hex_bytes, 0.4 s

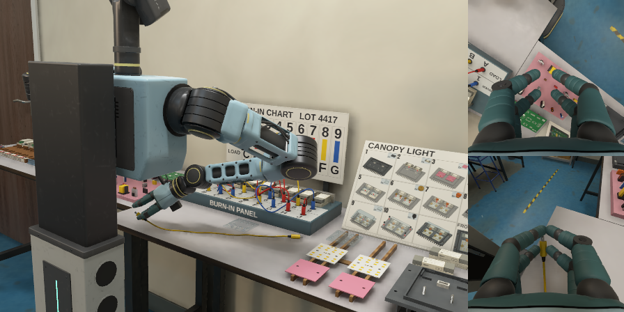R -267 444 1222, -81 54 22, 23 -5 97, 0, tips 19 -6 131, 19 7 131, -19 7 131, -19 -17 131. L -365 271 1505, 0 98 -21, -100 0 1, 16, tips 19 16 131, 19 -16 131, -19 -16 131, -19 16 131. Base. Camera 504, 1 22 98, 100 -3 0

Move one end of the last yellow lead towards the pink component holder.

7958829A373388A8D9FFF8007EF7FC800800800800800800800800800800800800800800800DA6800800800800800800800800800800800800800800800
